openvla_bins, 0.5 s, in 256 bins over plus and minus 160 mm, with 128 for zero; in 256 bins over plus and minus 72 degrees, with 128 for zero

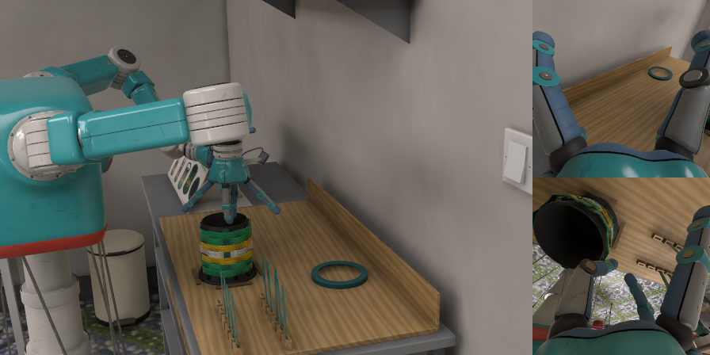R -73 78 1466, 3 96 28, -16 28 -95, 17, tips 0 -16 124, 96 0 109, 0 15 123, -96 0 108. L -61 -42 1814, 90 22 -38, -25 -46 -85, 126, tips 0 94 109, 92 0 111, 0 -94 110, -95 0 109. Base. Camera 1492, -4 -96 -29

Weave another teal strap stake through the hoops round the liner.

155 145 84 131 186 144 35 128 128 128 128 128 128 128 128 128 128 128 128 128 128 128 128 128 128 255 128 128 128 128 128 128 128 128 128 128 128 128 128 128 128
